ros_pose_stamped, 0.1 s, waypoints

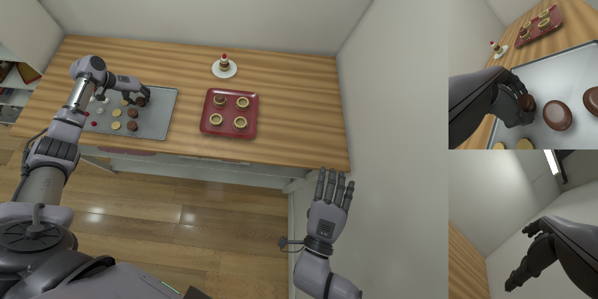R 416 -173 1003, 90 -3 -43, 42 30 86, 96, tips 15 -12 123, 26 105 124, 5 106 125, -16 106 122, -40 102 103. L 481 586 834, 0 0 -100, -76 65 0, 39, tips 15 -18 124, 23 -72 125, 5 -72 125, -11 -40 65, -27 -37 59. Base. Camera 210 26 1524, 32 17 -93, 46 -89 0
right_pose: {position: {x: 0.4159, y: -0.1729, z: 1.0029}, orientation: {x: 0.507, y: 0.678, z: 0.306, w: 0.435}}
right_gripper: {position: 0.0960}
right_thumb: {thumb_x: 0.0150, thumb_y: -0.0121, thumb_z: 0.1231}
right_index: {index_x: 0.0259, index_y: 0.1055, index_z: 0.1244}
right_middle: {middle_x: 0.0050, middle_y: 0.1064, middle_z: 0.1253}
right_ring: {ring_x: -0.0161, ring_y: 0.1062, ring_z: 0.1217}
right_little: {little_x: -0.0397, little_y: 0.1020, little_z: 0.1032}
left_pose: {position: {x: 0.4813, y: 0.5860, z: 0.8337}, orientation: {x: 0.421, y: -0.907, z: -0.001, w: 0.002}}
left_gripper: {position: 0.0391}
left_thumb: {thumb_x: 0.0149, thumb_y: -0.0178, thumb_z: 0.1243}
left_index: {index_x: 0.0227, index_y: -0.0717, index_z: 0.1255}
left_middle: {middle_x: 0.0050, middle_y: -0.0722, middle_z: 0.1254}
left_ring: {ring_x: -0.0114, ring_y: -0.0404, ring_z: 0.0646}
left_little: {little_x: -0.0270, little_y: -0.0375, little_z: 0.0586}
base: {forward: 0.0000, left: 0.0000, turn_left: 0.000}

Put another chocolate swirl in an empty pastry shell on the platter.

right_pose: {position: {x: 0.4160, y: -0.1735, z: 1.0027}, orientation: {x: 0.510, y: 0.678, z: 0.305, w: 0.433}}
right_index: {index_x: 0.0259, index_y: 0.1054, index_z: 0.1244}
right_middle: {middle_x: 0.0050, middle_y: 0.1063, middle_z: 0.1253}
right_ring: {ring_x: -0.0161, ring_y: 0.1062, ring_z: 0.1218}
left_pose: {position: {x: 0.4814, y: 0.5857, z: 0.8335}, orientation: {x: 0.421, y: -0.907, z: -0.001, w: 0.002}}
left_gripper: {position: 0.0248}
left_thumb: {thumb_x: 0.0156, thumb_y: -0.0256, thumb_z: 0.1236}
left_index: {index_x: 0.0227, index_y: -0.0693, index_z: 0.1249}
left_middle: {middle_x: 0.0050, middle_y: -0.0681, middle_z: 0.1243}
left_ring: {ring_x: -0.0114, ring_y: -0.0402, ring_z: 0.0616}
left_little: {little_x: -0.0270, little_y: -0.0375, little_z: 0.0562}
base: {forward: -0.0003, left: -0.0003, turn_left: -0.001}
